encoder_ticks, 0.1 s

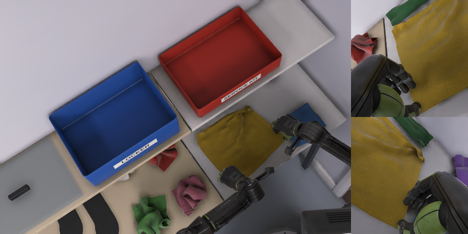R joints 9 33 -18 105 26 -64 13, 476 -250 31, 2 -1 -100, 98 19 2, 25, tips 15 27 124, 21 67 125, 4 67 125, -12 67 122, -28 69 109. L joints 55 19 -94 103 16 -87 96, 432 13 34, 1 0 -100, -99 -11 -1, 23, tips 15 -28 124, 21 -66 125, 4 -66 126, -12 -67 121, -28 -69 109. Torso joints 473. Base. Camera 51 321 1932, 36 -13 -92, -55 -83 -10
2146,2425,1843,3238,2342,1324,2200,25,15,27,124,21,67,125,4,67,125,-12,67,122,-28,69,109,2672,2266,984,3217,2232,1059,3146,23,15,-28,124,21,-66,125,4,-66,126,-12,-67,121,-28,-69,109,473,0,0,2048

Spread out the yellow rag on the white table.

2146,2420,1839,3223,2342,1332,2197,24,15,27,124,21,67,125,4,67,125,-12,66,122,-28,68,109,2662,2264,982,3201,2228,1074,3145,23,15,-28,124,21,-66,125,4,-66,126,-12,-67,122,-28,-69,109,473,0,0,2048
